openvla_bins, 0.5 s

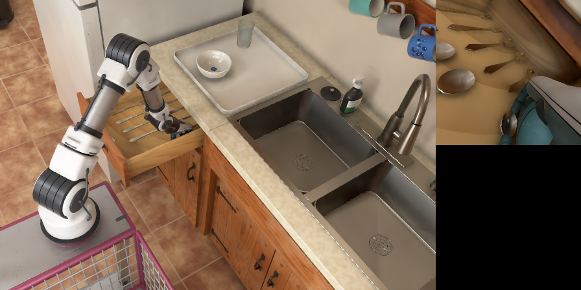R -151 -16 1839, -1 72 70, 61 -55 57, 22, tips 16 20 106, 17 72 107, 6 43 72, -10 40 64. Camera 2121, 7 -64 -76

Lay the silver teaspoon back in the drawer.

128 119 116 127 129 130 13 128 128 128 128 127 128 128 128 124 128 128 124
